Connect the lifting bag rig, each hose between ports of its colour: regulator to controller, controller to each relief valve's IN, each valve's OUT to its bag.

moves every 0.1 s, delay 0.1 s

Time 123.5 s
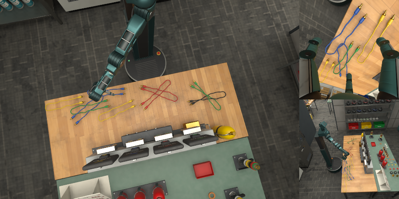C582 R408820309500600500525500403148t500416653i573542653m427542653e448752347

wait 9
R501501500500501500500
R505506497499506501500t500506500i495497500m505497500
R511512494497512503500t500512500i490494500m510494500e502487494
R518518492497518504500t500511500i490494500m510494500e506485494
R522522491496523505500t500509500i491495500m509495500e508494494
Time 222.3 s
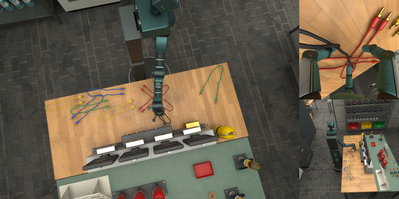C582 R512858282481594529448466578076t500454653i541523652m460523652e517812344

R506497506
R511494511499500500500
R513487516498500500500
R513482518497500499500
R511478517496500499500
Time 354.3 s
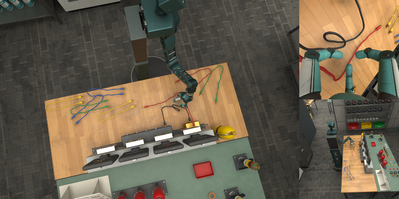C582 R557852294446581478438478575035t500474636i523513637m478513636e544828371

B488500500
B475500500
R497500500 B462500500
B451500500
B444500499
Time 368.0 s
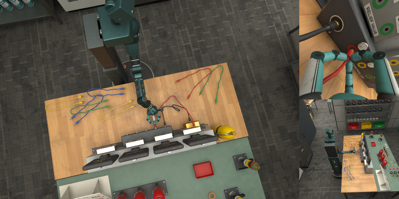C582 R510859247520534408419453465011t500486636i511507636m488507636e473830359

Rt500504500i496498500m504497500
R500499500499500500500t500504500i496498500m505497500
Rt500505500i499500500m505497499
Rt500506496i492496494m509495493
Rt500517486i479488480m522487478
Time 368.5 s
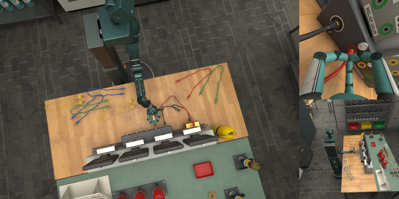C582 R510859247520533408419452465004t500489638i508505637m490506638e473830359

Rt500525476i472484466m530482462
R500500499t500526474i473484464m532482458
R501500498t500525476i474485463m531482460
R501500496t500524478
R502500492m531482462
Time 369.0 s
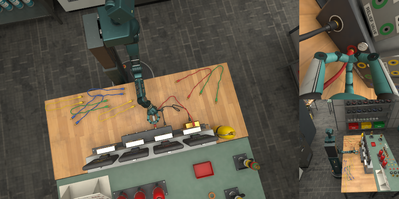C582 R510859246520533408419452466000t500492634i503501635m492505636e473830359

R503501489
R503502488
R503501488
R503501488
hold
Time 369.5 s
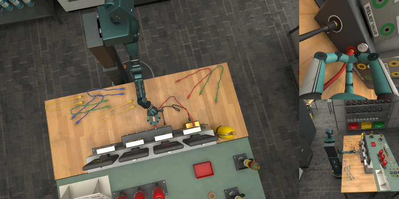C582 R510859245520533408419453466000t500492634i503501635m491505635e474829356

hold
R502501494
R500500499
R500500501
R500500502
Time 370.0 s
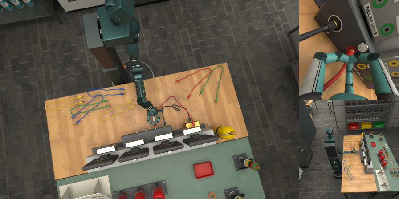C582 R510859245520533408419452466000t500492634i503501635m492505635e473829357

hold
R500500501
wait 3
Ri475485464
Rt500515486i482490476m523487475
Rt500498497i502501494m504498493
Rt500484503i518510501m488507500
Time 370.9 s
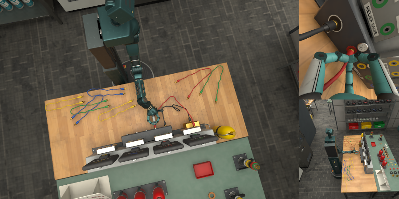C582 R510859245520533408419452466000t500491634i503501635m491505635e473829357

Rt500481504i521512502m485509501
Rt500482504i519511504m484509503
Rt500493501i509505502m492505502
Rt500500499i502501501m498501501
Rm501499500
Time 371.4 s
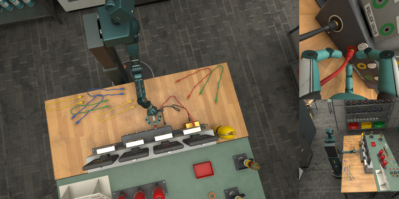C582 R510859246520533408419452465039t500472637i523513636m476514636e473829358

hold
Rt500501500
hold
R500499501
R500496505
R499491512
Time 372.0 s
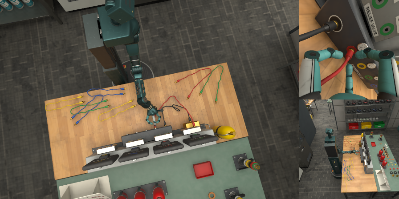C582 R510858246520533408419452466035t500474636i522513637m477513636e473829358

R496481526501500500500
R493475539503500499500
R495479544509500495500
R499487543515499492500
R501495532516499492500
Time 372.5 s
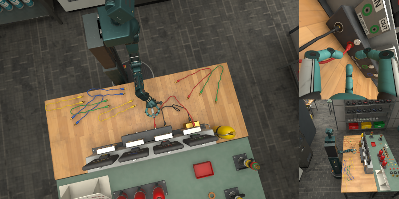C582 R508849264522541411417460461035t500474636i522513637m477513636e471833370

R502500520513500493500
R502501510507500496500
hold
hold
hold
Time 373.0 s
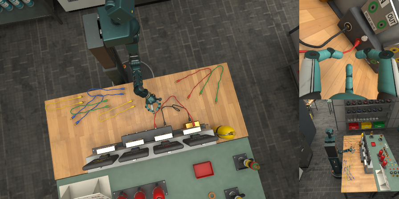C582 R509849272526552419415473455035t500474636i522513637m477513636e470833373

hold
B496500500
B488500500
B479500500
B470500500
B462500500
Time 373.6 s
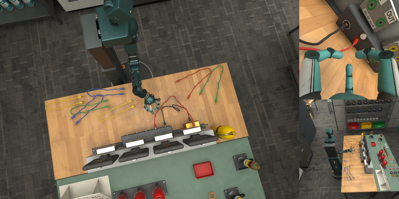C582 R505849271526552419415473455035t500474636i522513637m477513636e466833372

B455500500
B449500500
R499500500 B444500501
B439500501
B435500500
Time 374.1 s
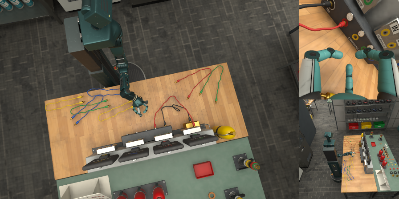C582 R480849265526552419415473455035t500474636i522513637m477513636e441833367

B433500500
B431500501
B430500501
B430500500
B432500500
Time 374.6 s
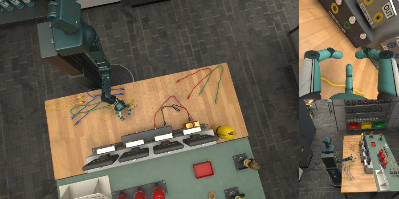C582 R444849258527552419415473455035t500474636i522513637m477513636e404833359

B436500500
B440500501
B444500501
B450500500
B457500500
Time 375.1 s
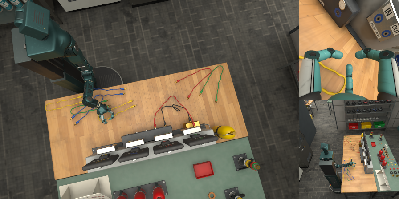C582 R410849251527552419415473455035t500474636i522513637m477513636e371833352

B464500500
B472500500
B480500500
B489500500
hold
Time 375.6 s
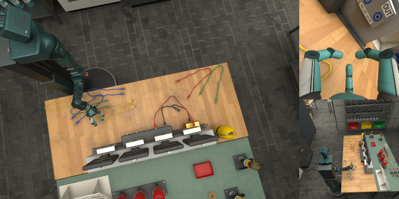C582 R392849247527552419415473455035t500474636i522513637m477513636e353833348

hold
R503499506506500498500 B500500500
R504497512513500495500
R504497518520500492500
R504498523525500491500
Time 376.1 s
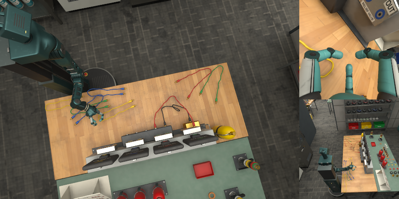C582 R392848249529558424414480453035t500474636i522513637m477513636e352833347

R506498525527500491500
R507500526527499491500
R506503525528499490500
R504504525528500490500
R504507526527500491500
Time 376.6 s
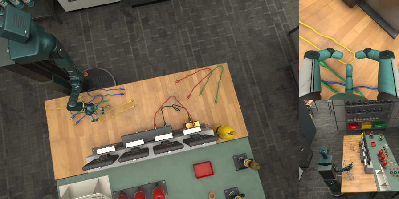C582 R395849264541582460415520452035t500474636i522513637m477513636e352831339

R504512526527500492500
R505516526528499492500
R504518525527499492500
R502516520521500493500
R501512514515501495500
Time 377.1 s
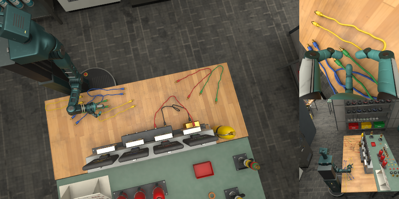C582 R398856279555584504421553471035t500474636i522513637m477513636e351831336

R501507507508500497500
hold
hold
R500500500
R501502501
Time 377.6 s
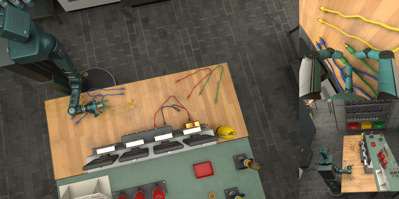C582 R398859283559579515424561479035t500474636i522513637m477513636e350831336

R508510502500501501500
R514519503
R515521503
R513518502
R510513501500501501500
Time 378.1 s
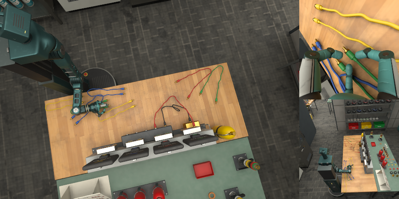C582 R404867284558580515423560480035t500474636i522513637m477513636e352831338

R506508501
R503505502
hold
hold
R503504503t500503500i497498500m503498500
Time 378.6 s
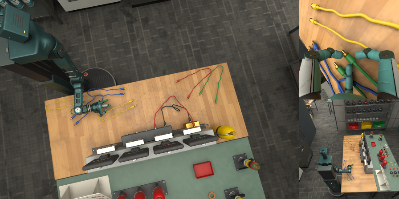C582 R406869284558581514422559480035t500474636i522513636m477513636e352831338

Rt500509500i492495500m508495500
R503504503t500501500i499499500m501500500
R502504503t500502499i496498498m503498498
R501503501t500502500i497499500m503498500
hold
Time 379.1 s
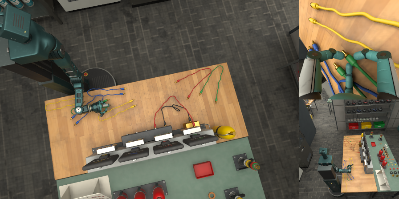C582 R406870285557581514422559480026t500478636i518510636m482511635e352831339

R501502501t500504500i497498501
R501501501t500504500i496498500m504498500
R501498501t500500499i499499499m501499499
R501494501t500502498i495497497m505497497
R501490500t500504497i492496495m508495495
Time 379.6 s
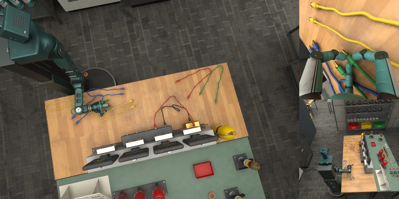C582 R406869285557581515422559481019t500483636i515509637m484509637e352831339

R500487500t500505498i491495495m509495495
R500487500i492495495
R500489500
R500488500
R500486500
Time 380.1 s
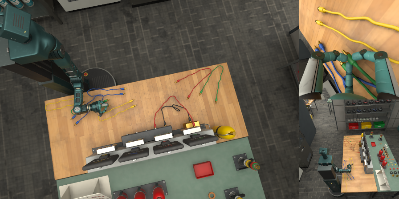C582 R406863285558580515422560481015t500487634i514508637m485509637e352831339

R500490500
hold
hold
Rm509495494
R499499499500500499500t500502499i490495493m510494493
R496491494499504497500i489494492m511494492
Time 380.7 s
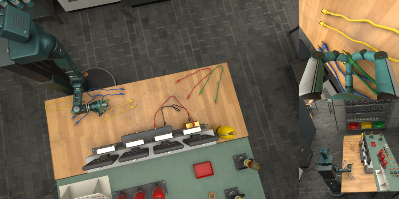C582 R406859285558580515422560481015t500487633i515508637m485509637e352831339

R491481488498509494500
R484470481497514491500
R479462476497518489500
R476458475496520489500
R476457476495520490500
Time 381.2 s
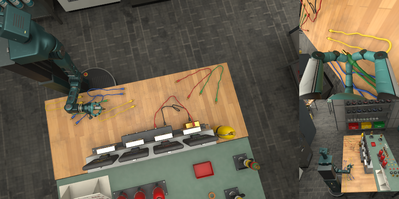C582 R399844275571571496429571495014t500488633i514508637m485509637e349832340

R479455477494520491500m512494492
R482454478493521492500i489494492m512494492
R486456476492522493500m512494492
R488458474492523495500m512494492
R487461474491523497500m512494492
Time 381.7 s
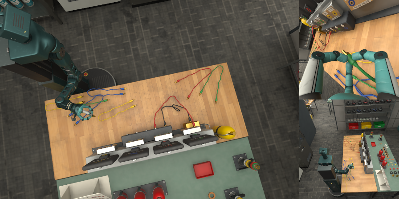C582 R389820261571557459443581512014t500488633i514508637m485509637e347832344

R485463475490523498500t500501501m512494492
R483464478489523499500
R481464480488523499500i488494492
R479463483487523500500i488494491m512494491
R477463485487523501500i488494491m512494491
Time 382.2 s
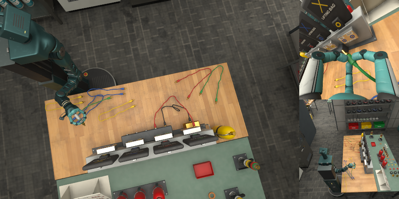C582 R379799247547543423452586518014t500488633i514508637m485509637e348833345

R476465487487522502500i488494491m512494491
R474466489488522502500i488495491m512494491
R473467489489522503500
R473466489489522505500
R473462491488521505500i488495492m512494491
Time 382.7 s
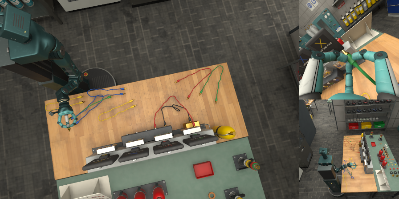C582 R364779240509524403456588517014t500488633i514508637m485509637e350832342

R473457493488521504500i488495492m512494491
R475454496488520504500i488495491m512495490
R477451499487519503500i488495491m512495491
R480450503487517501500i488495491m512495491
R483448505487515501500i488495492m512495491
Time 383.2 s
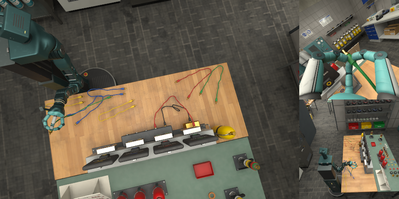C582 R350754238472500404456589513014t500488633i514508637m485509637e354828329

R488447506487512500500i488495492m512495491
R493446507488509499500i488495492m513495491
R497446507488507498500i488495492m513495491
R499445508488505498500i488495492m513495491
R501446509489503499500i488495491m513495490
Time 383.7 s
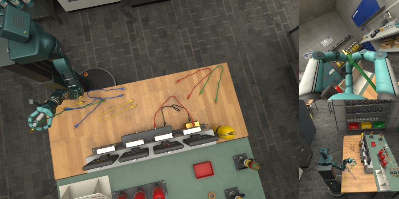C582 R345724241455480413460592499014t500488633i514508637m485509637e359817310

R501446509490502499500i488495491m513495491
R501446511490501498500i488495491m513495491
R501447512491501498500i488495491m513495491
R501458511493501499500i488495491m513495491
R500470509495500500500i488495491m513495491
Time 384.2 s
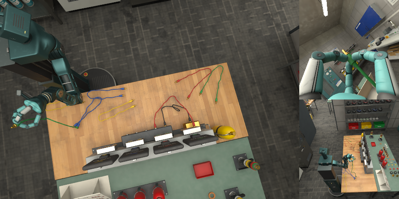C582 R345695247451466419463591484014t500488633i514508637m485509637e366798292

R500484505497500500500t500500501i488495491m513495491
Ri488495491m513495491
Ri488496491m513495491
Ri488496491m513495490
Ri488496491m513495490
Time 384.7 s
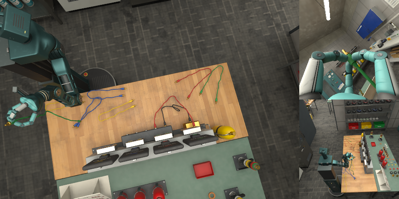C582 R345689249451463421463591481014t500488633i514508637m485509637e367792289

Ri488496492m513495491
Ri488496492m513495491
Ri488496492m513495491
Ri488496491m513495490
Ri488496491m513495490
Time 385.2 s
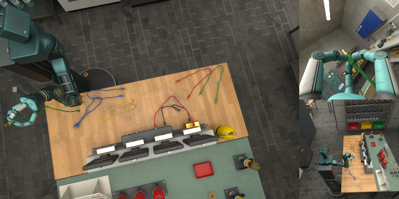C582 R345689249451463421463591481014t500488633i514508637m485509637e367792289

Ri488496491m513495490
Ri488496491m513495490
Ri488496491m513495490
Ri488496491m513495490
Ri488496491m513495490
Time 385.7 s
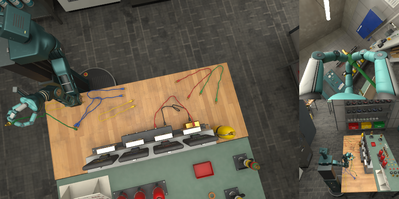C582 R345689249451463421463591481014t500488633i514508637m485509637e367792289

Ri488496491m513495490
Ri488496491m513495490
Ri487496491m513495490
Ri487496491m513495490
Ri487496491m513496490
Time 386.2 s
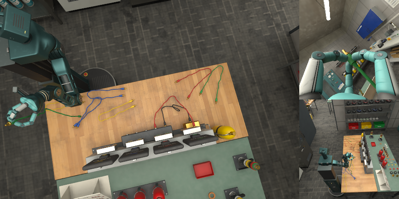C582 R345689249451463421463591481014t500488633i514508637m485509637e367792289

Ri487496491m513496490
Ri487496491m513496490
Ri487496491m514496490
Ri487496491m514496490
Ri487496491m514496490
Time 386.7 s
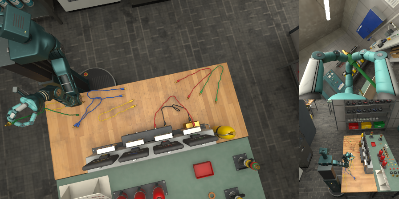C582 R345689249451463421463591481014t500488633i514508637m485509637e367792289

Ri487496491m514496490
Ri487496491m514496490
Ri487496491m514496490
Ri487496491m514496490
Ri487496491m514496490
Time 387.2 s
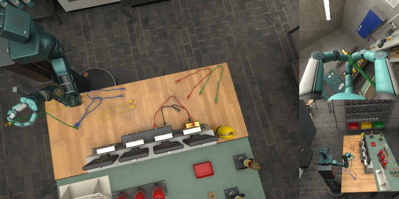C582 R345689249451463421463591481014t500488633i514508637m485509637e367792289

Ri487496491m514496490
Ri487496491m514496490
Ri487496491m514496490
Ri487496491m514496490
Rt500499502i487496491m514496490
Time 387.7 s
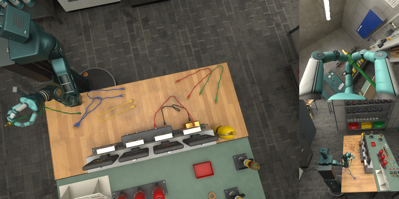C582 R345689249451463421463591481014t500488633i514508637m485509636e367792289

Ri487496491m514496490
Ri487496491m514496490
Rt500500501i487496491m514496490
Ri487496491m514496490
Ri487496491m514496490
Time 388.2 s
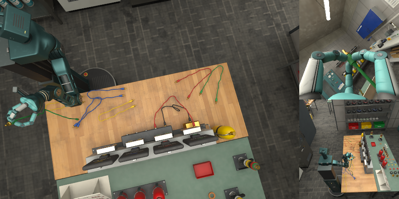C582 R345689249451463421463591481015t500487635i514508637m485509636e367792289

Ri487496491m514496490
Ri487496491m514496490
Ri487496491m514496490
Rt500501500i487496491m514496490
Ri487497491m514496490
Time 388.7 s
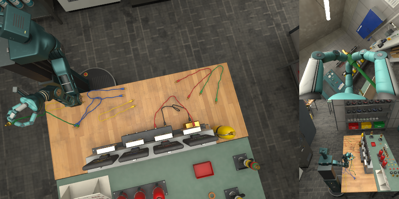C582 R345689249451463421463591481015t500487635i514508637m485509636e367792289

Ri487497491m514496490
Ri487497491m514496490
Ri487497492m514496491
Ri487497492m514496491
Ri487497492m514496491
